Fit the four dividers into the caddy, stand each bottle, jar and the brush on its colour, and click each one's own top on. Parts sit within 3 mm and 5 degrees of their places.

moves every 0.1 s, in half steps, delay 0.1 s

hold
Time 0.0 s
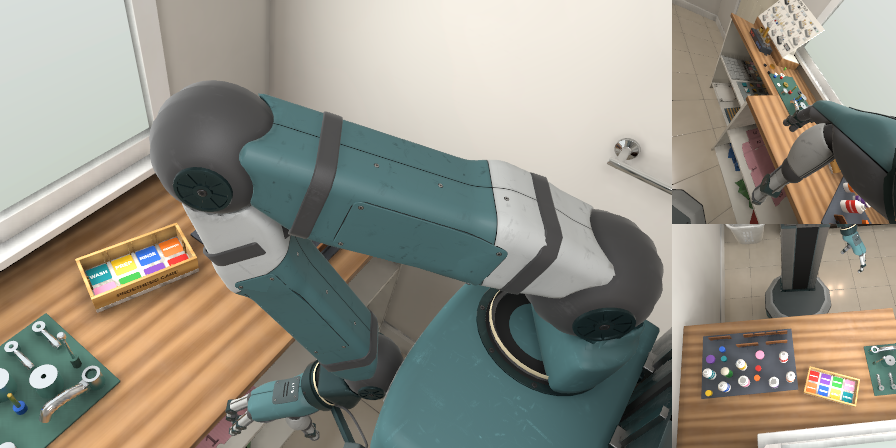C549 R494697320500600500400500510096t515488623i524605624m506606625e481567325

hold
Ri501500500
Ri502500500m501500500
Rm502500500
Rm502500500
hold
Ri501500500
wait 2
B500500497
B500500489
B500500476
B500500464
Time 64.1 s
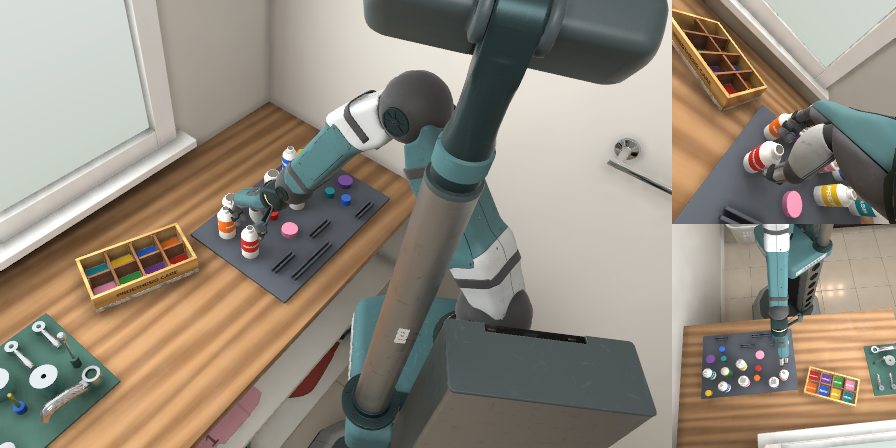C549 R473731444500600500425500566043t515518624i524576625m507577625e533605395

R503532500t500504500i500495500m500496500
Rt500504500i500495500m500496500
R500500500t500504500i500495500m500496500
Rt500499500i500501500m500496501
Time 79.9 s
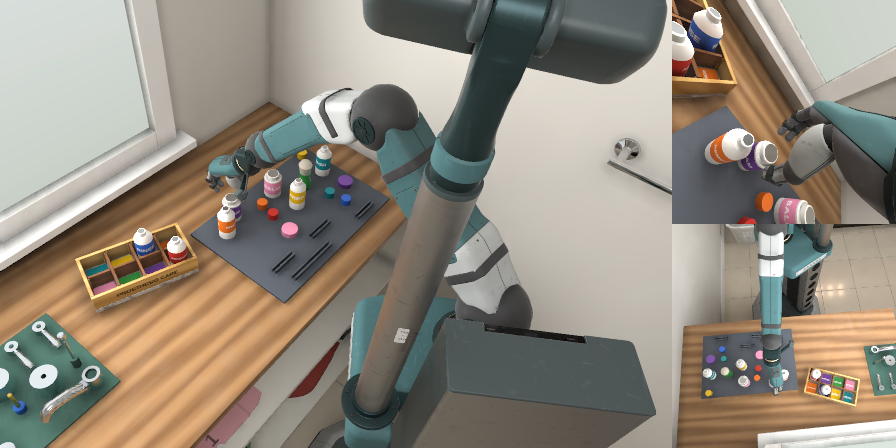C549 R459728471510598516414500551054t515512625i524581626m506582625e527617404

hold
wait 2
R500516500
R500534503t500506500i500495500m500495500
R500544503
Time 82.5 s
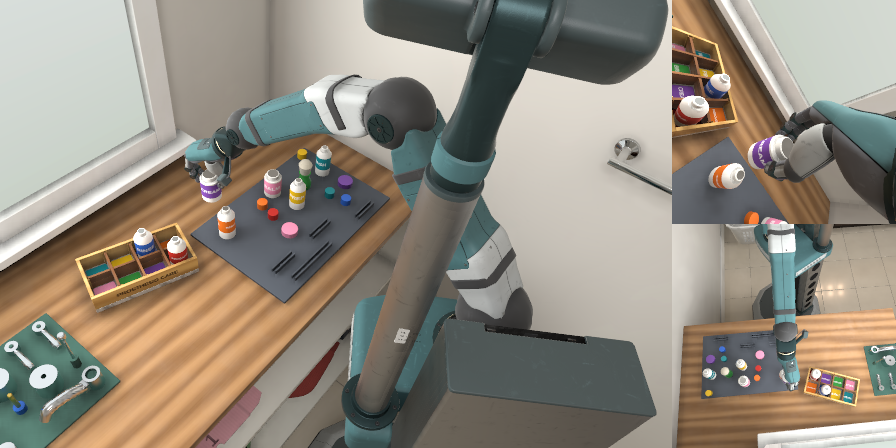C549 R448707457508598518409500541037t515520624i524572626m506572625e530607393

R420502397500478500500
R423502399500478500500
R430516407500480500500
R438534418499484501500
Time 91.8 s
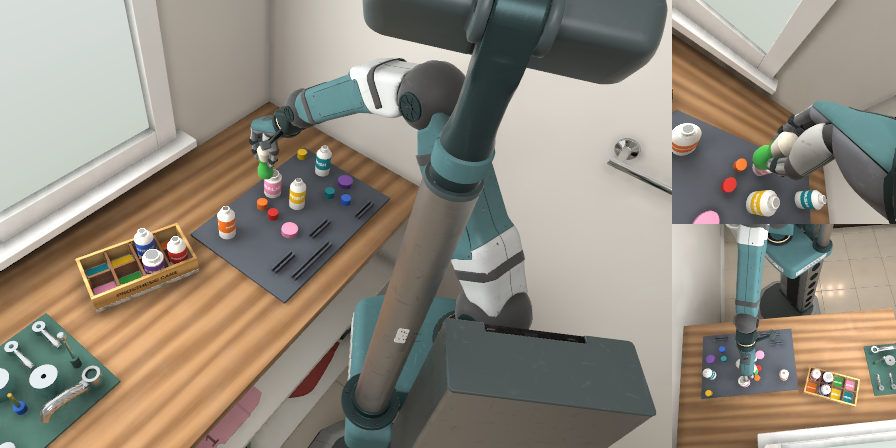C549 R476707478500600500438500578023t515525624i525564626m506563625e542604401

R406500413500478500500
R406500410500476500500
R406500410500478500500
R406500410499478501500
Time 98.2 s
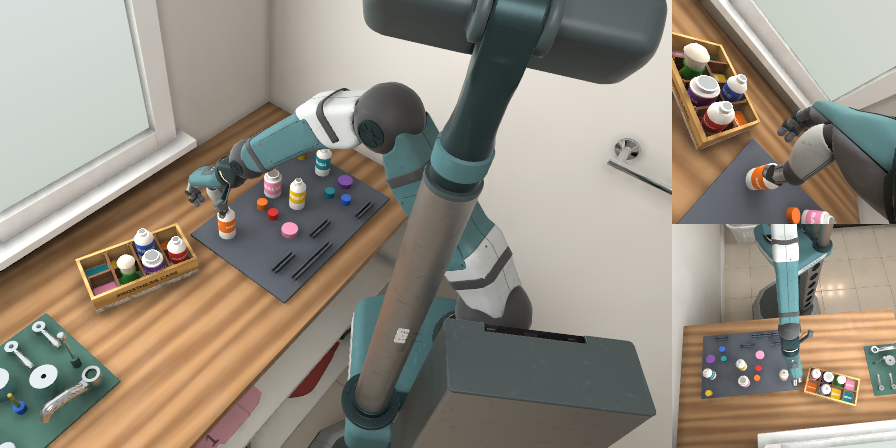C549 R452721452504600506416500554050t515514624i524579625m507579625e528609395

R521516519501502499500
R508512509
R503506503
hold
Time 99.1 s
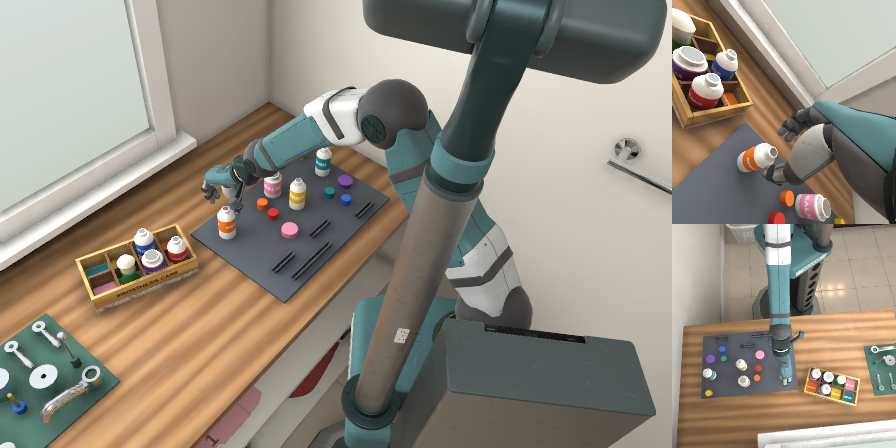C549 R458725457505600508417500556050t515514624i524579625m507579625e528611398

R500550500i500495500
R500532500t500504500i500495500m500496500
R500512500i500495500m500496500
Rt500503500i500495500m500496500
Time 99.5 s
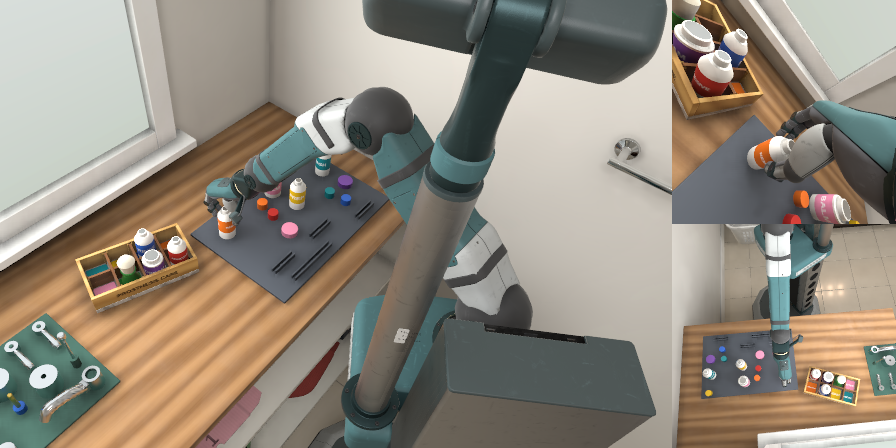C549 R458735457505600508417500556039t515520624i524574625m506574625e525616401

Rt500499500i500501500m500496500
Ri500501500m500496500
Rt500502500i500498500m499500500
Rt500507499i500495499m500499499
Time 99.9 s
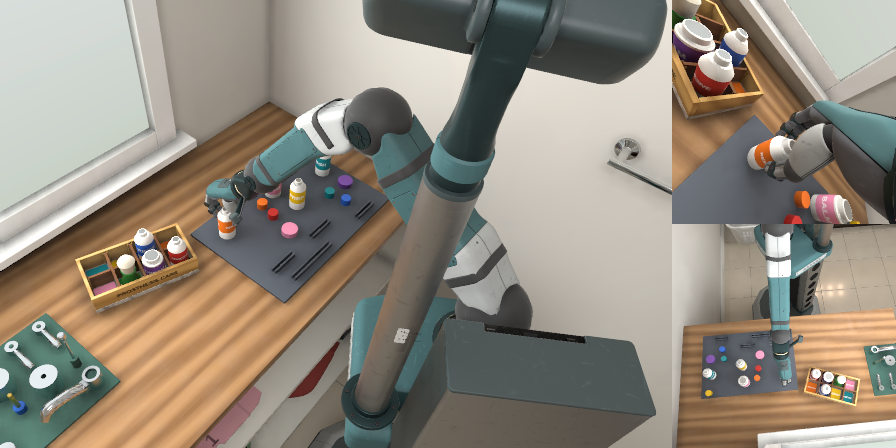C549 R458735457505600508417500556037t515519624i524572625m506570625e525616401

hold
R500496500
R500476500t500506499m500498499
R496450498t501507499
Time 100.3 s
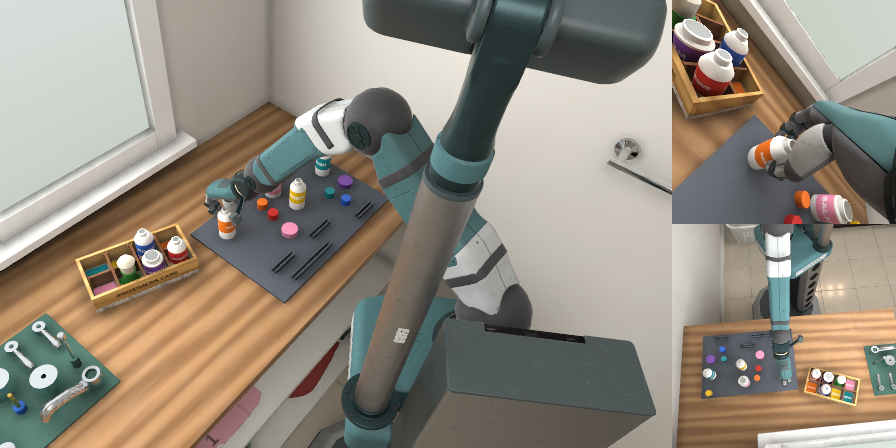C549 R458735457505600508417500556034t515521624i524570625m506571625e525616401

R481428491500496500500i499496500m500497500
R461420482500492500500t501508499
R436434472500488500500t501509498i499495499m500496499
R416458463500486500500t501510499i499494499
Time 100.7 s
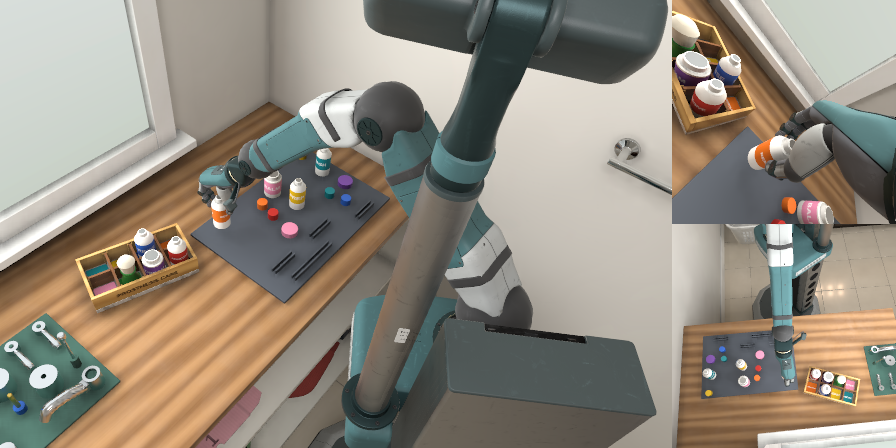C549 R454722455505600508416500554034t515521624i524570626m506571625e528610397

R405482457500484500500t501510498m500495498
R407496455500486500500m500496499
R419508460500488500500
R436512469500490500500
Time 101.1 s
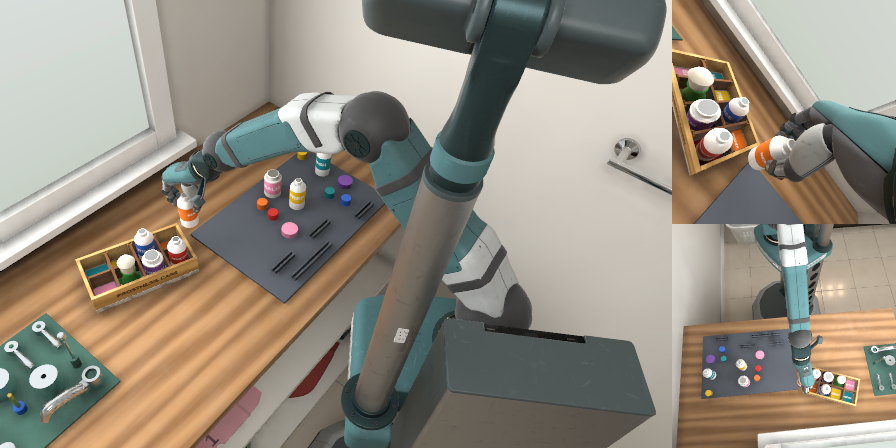C549 R436717448505600508411500545033t515522624i524570626m506570625e521614393

R463514480
R482512489
R496510496
R499504499501500501500
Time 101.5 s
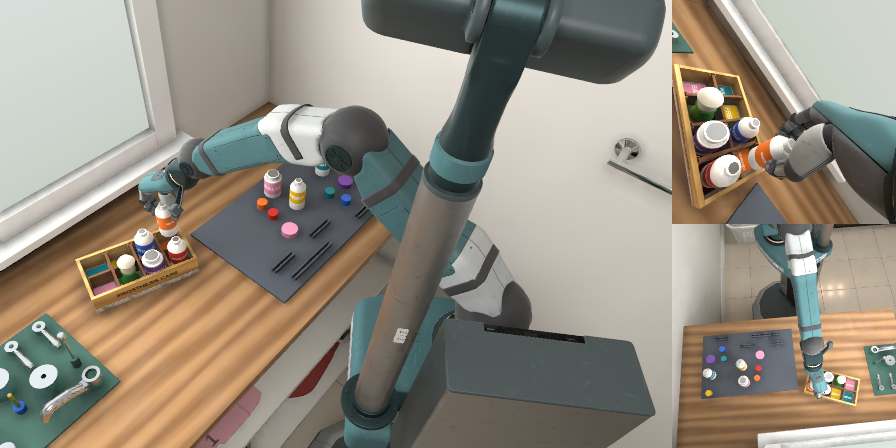C549 R427720443504600508409501541033t515522624i524570626m507570625e516619393

hold
hold
R500498500500500500500
hold
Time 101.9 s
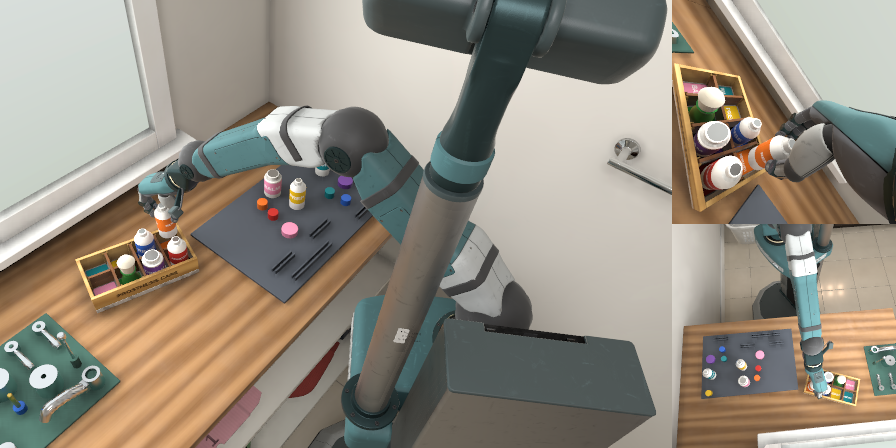C549 R427720443504600509409500541033t515522624i524570626m507570625e516619393

hold
hold
R501512499499502501500
R503524497498504504500
R503538497498504504500
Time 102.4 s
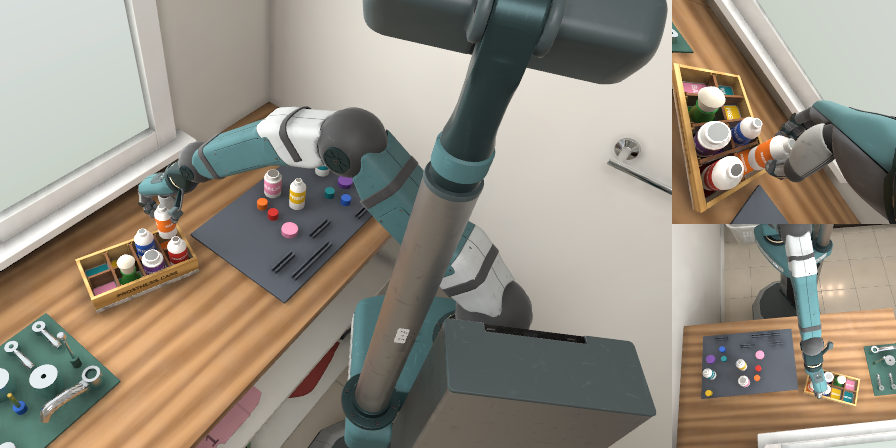C549 R427722443503600508409500541033t515522624i524570626m507570625e516620393

R503544497
R501546499499502501500
R500540500
R501528501500500500500
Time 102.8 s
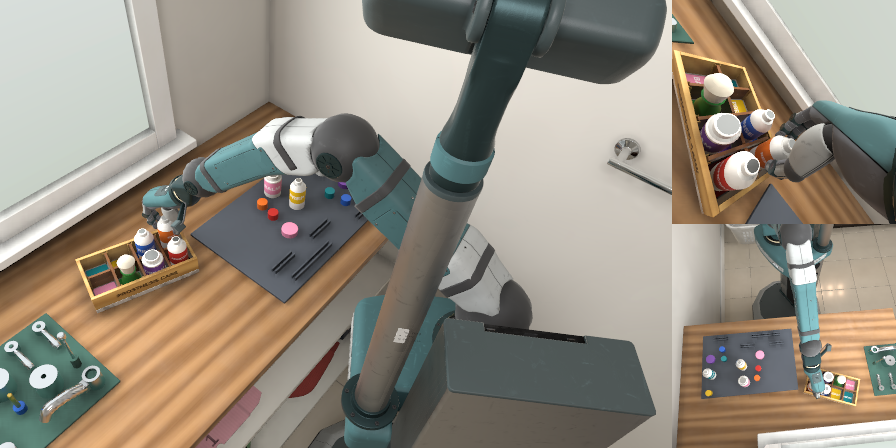C549 R427731443502600507410499543033t515522624i524570626m507570625e514623394

R501518501
hold
R500502500
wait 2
Rt500505499i500497499m500498499
R501500499t500501500i500499500m500499500
Rt500498500i500502500m500502500
Rt500496500i500504500m500504500
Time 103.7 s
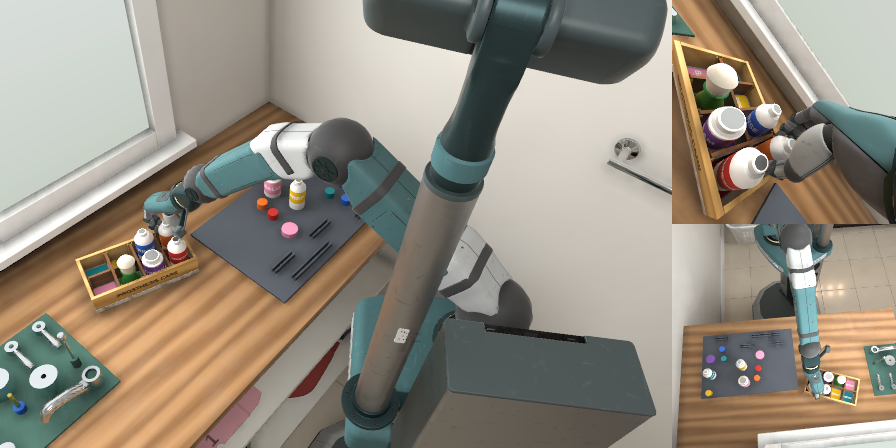C549 R427734443502600507410498543034t515521624i524570626m507570625e512626395

Rt500496500i500505500m500505500
hold
R500498500t500499500i500503500
Rm500501500
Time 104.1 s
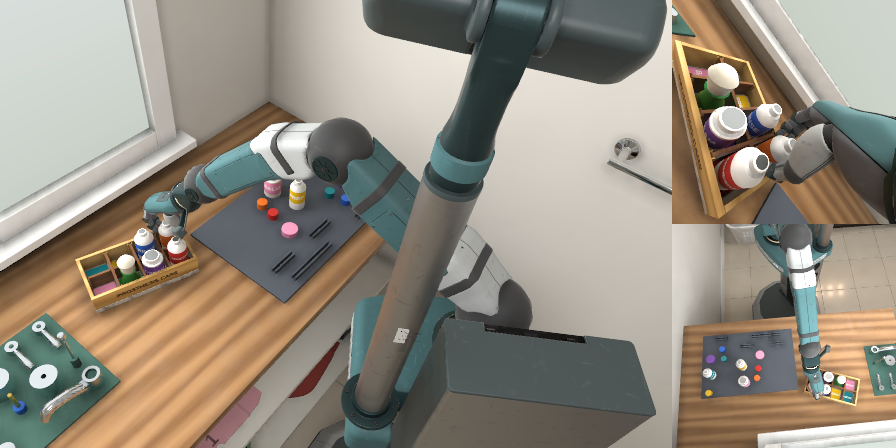C549 R427734443502600507410499543043t515517624i524576626m507576625e512626395

hold
hold
R511476509500502500500
R525454524500506500500t500495500i500505500m500506500
R552452547499514501500
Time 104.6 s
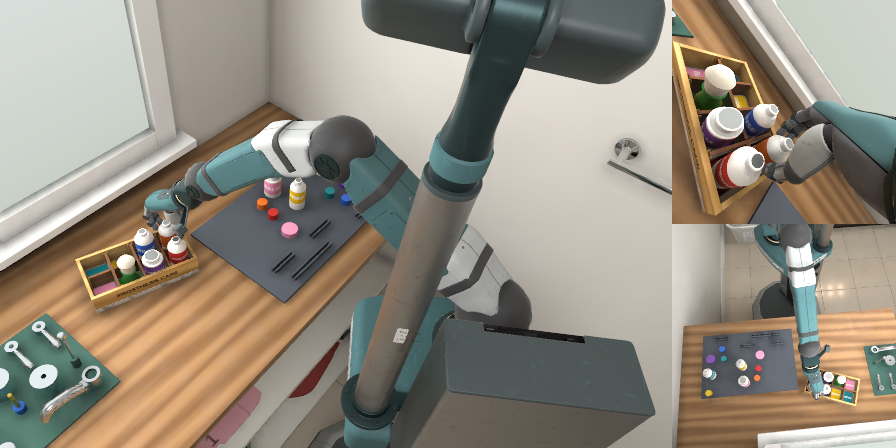C549 R428731444502600507410498544044t515517624i524577626m507576625e513625395

R574468568496520501500
R586482581496524501500
R590492585496526501500
R592498587496526501500
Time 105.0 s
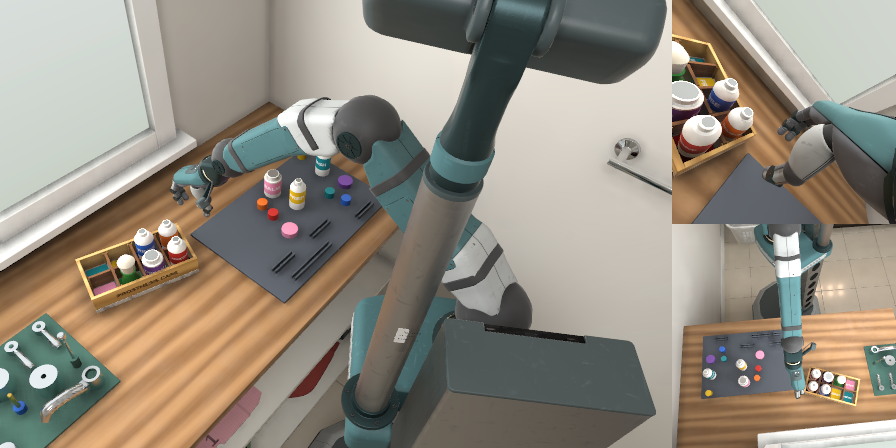C549 R443725457502600505418499557054t515513624i524582626m507582625e521618398

R593500588497526500500
R593500588499526501500
R594500587499526501500
R594502587499526501500
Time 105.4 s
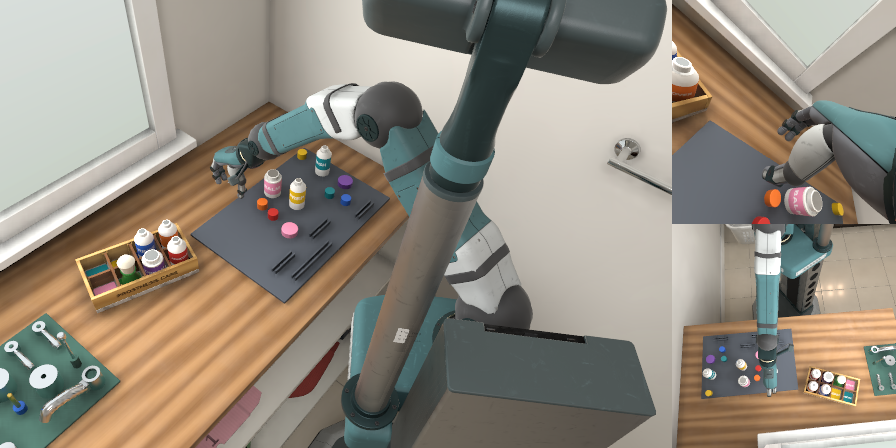C549 R461725475501600502430499571054t515512624i524582626m507582625e529616405

R592504584497526500500
R581508575497522500500
R566512562499518501500
R542514540501512501500
